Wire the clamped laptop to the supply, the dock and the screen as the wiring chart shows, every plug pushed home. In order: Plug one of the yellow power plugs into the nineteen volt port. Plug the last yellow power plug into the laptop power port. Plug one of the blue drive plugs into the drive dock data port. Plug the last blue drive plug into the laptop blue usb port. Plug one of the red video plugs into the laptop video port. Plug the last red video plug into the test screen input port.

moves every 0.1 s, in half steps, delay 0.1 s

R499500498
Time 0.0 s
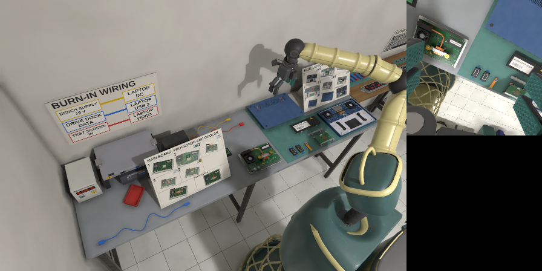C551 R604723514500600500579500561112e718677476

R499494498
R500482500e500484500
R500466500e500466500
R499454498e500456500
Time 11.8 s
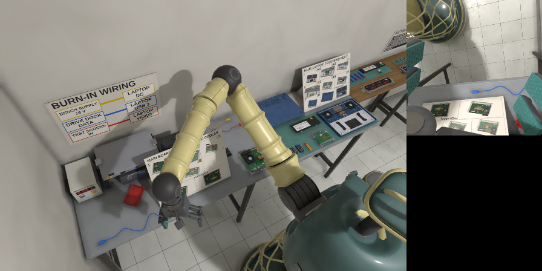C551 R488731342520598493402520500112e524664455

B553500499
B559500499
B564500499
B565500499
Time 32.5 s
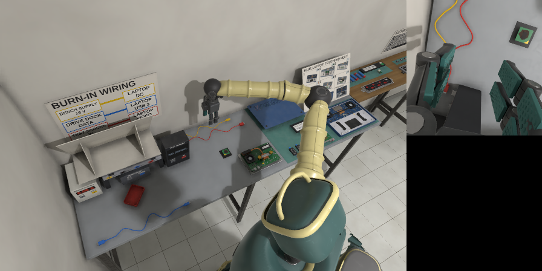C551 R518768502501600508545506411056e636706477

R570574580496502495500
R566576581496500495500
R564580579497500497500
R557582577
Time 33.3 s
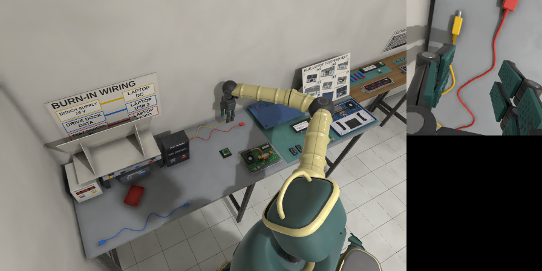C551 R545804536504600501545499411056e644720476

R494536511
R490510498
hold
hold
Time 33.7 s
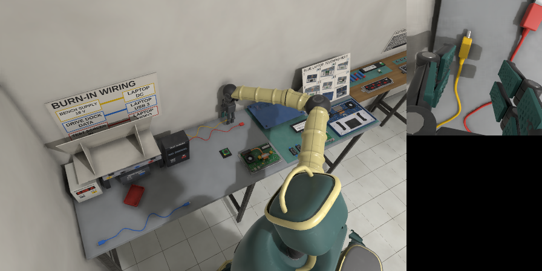C551 R547814542504600501545499411056e640719478

hold
hold
hold
R496498493
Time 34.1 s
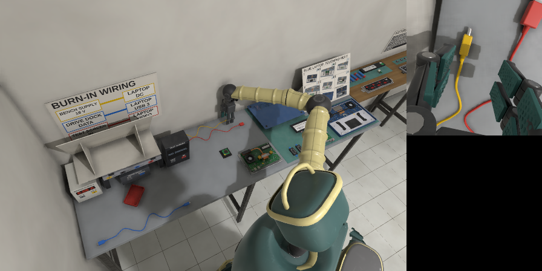C551 R546813541504600502545500411056e641719477

R495500491
R496500493
hold
hold
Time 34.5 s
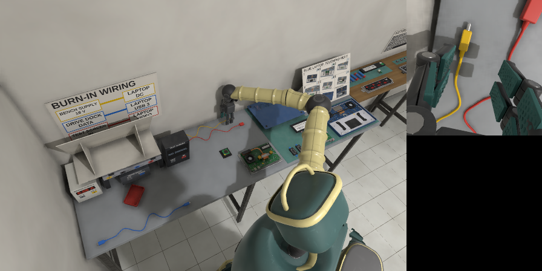C551 R545813540504600502545500411056e641719478

hold
R501504502
R503508503
R504512505
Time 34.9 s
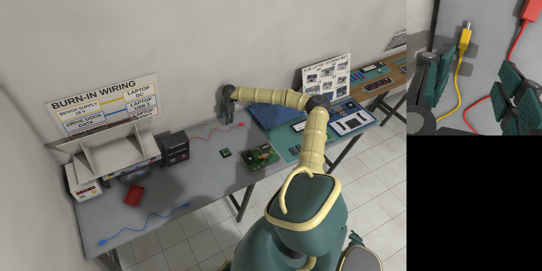C551 R545813540504600502545500411056e640719478

R504512505
R502512506
R502512506
R503512503500498500500
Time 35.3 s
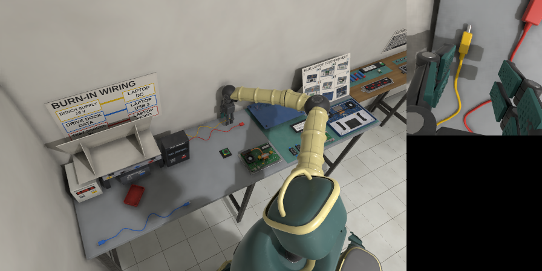C551 R545815541504600502545500411056e639719478

R501510501e499508501
R501510502e498508501
R501510501e494502502
R500508500e494502502
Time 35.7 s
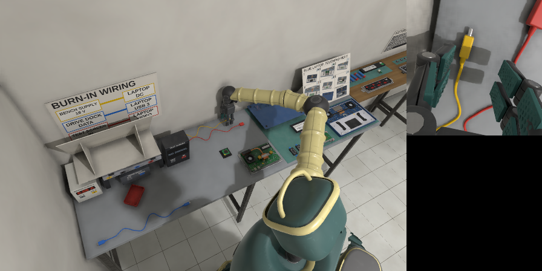C551 R546817541504600502546500411056e639720478

R499508498
R500510497
R497508497501500499500
R497508497
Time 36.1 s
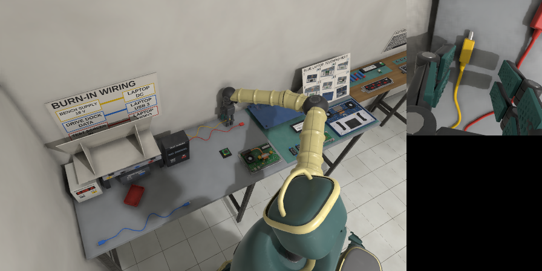C551 R546820542504600502546500411056e638720479

R499508496
R499508496
R499508496
R499508496
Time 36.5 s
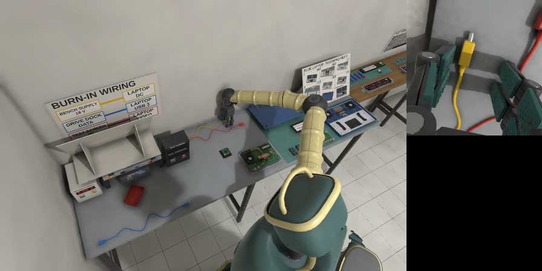C551 R546822542505600502546500411056e637720479

R499498496
hold
hold
hold
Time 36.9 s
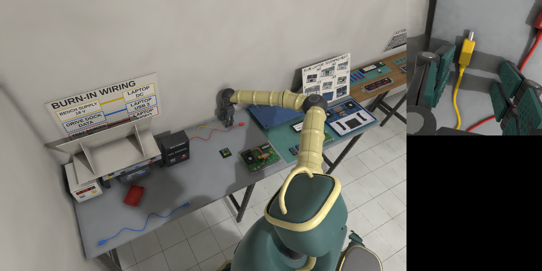C551 R546822542505600502546500411056e637720479

hold
hold
R502502499500500500460
R502502499500500500460
